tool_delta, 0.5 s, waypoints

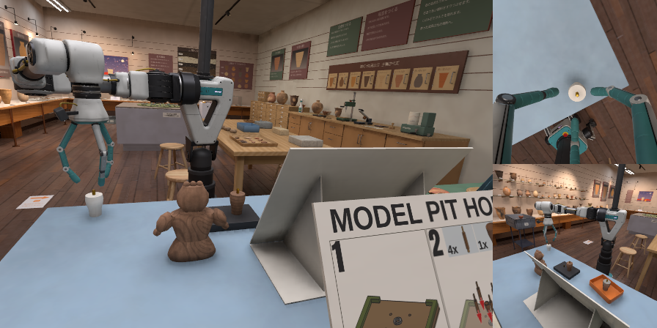R -381 243 684, 1 100 0, -74 1 67, 66, tips 0 -40 200, 34 20 200, -33 19 200. Base. Camera 349, 2 26 97, 100 -6 0

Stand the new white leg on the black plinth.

R503502513500501500498t500502500i498499500m501499500 B500500500
